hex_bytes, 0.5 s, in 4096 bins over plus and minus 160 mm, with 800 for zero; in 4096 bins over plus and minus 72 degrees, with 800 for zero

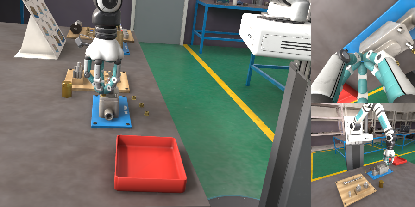R -120 344 1011, 0 100 0, 100 0 6, 6, tips 0 -12 146, 10 -4 146, 6 8 145, -7 8 145, -11 -5 146. Camera 441, 3 35 94, 100 -9 0

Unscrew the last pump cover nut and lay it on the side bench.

7FE8037C37FD804D68E7D8007B780F8517EB80D82C8478127D28498147AB7EE816
